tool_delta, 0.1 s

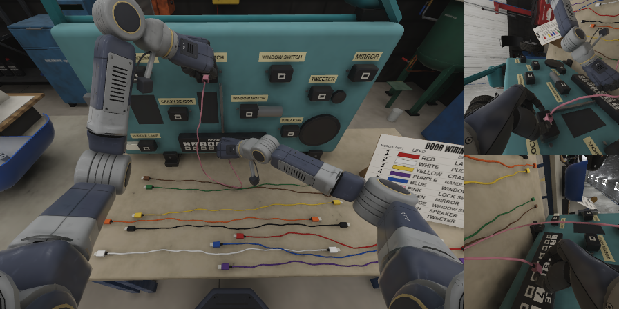R -19 560 514, -1 71 70, -100 -1 -2, 6, tips 16 34 124, 15 65 125, 6 43 71, -10 41 64, -22 40 58. L -80 249 521, 2 73 69, -100 -1 4, 11, tips 15 -29 124, 15 -65 126, 6 -44 74, -10 -40 66, -21 -40 59. Base. Head 0 48. Camera 710, 0 75 67, 100 0 0

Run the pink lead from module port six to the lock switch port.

R499499504500500500494t500506499i501494499m500500497r500500497l501501498 L500500500500500500501t500500500i501500500m500500499r500500500l499500500 B500500500 E501500
